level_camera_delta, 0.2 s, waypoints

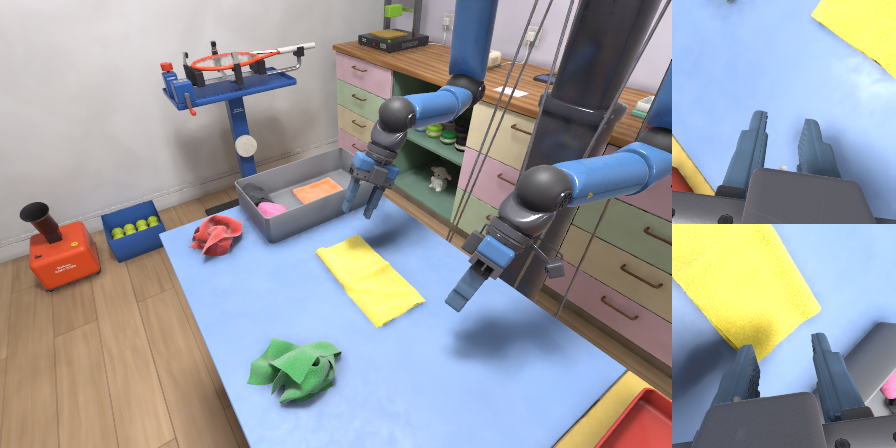R 33 494 685, -38 89 -27, -91 -41 -8, 44. L 193 497 418, -52 81 -27, 42 51 75, 28. Base. Camera 607, -2 62 79, 100 3 0

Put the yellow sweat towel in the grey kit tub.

R504487465496540476508 L494483463522478506500 B500500500
